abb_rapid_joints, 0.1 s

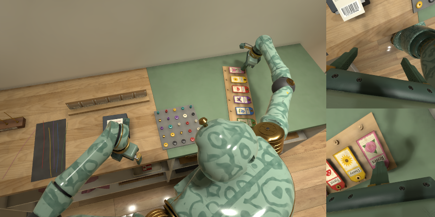R joints 77 72 -53 46 119 -106 -31, 492 -673 35, 14 10 -99, 59 -81 0, 0. L joints 132 53 -98 129 -104 110 -20, 400 201 184, 0 -1 -100, -86 -50 0, 110. Torso joints 204. Base. Camera 129 242 964, 39 -32 -86, -60 -80 2
T_ROB_R: MoveAbsJ [76.7,71.7,-53.2,45.8,119.3,-105.7,-31.5], vmax, fine, tool0;
T_ROB_R: g_MoveTo 0.0;
T_ROB_L: MoveAbsJ [132.4,53.1,-97.8,129.0,-103.7,110.4,-20.5], vmax, fine, tool0;
T_ROB_L: g_MoveTo 110.0;
Set_torso [204.4];
Set_base [0.0,0.0,0.0];

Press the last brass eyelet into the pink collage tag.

T_ROB_R: MoveAbsJ [76.0,71.1,-53.1,44.7,118.8,-104.5,-32.7], vmax, fine, tool0;
T_ROB_L: MoveAbsJ [132.4,52.9,-97.8,128.9,-103.7,110.4,-20.5], vmax, fine, tool0;
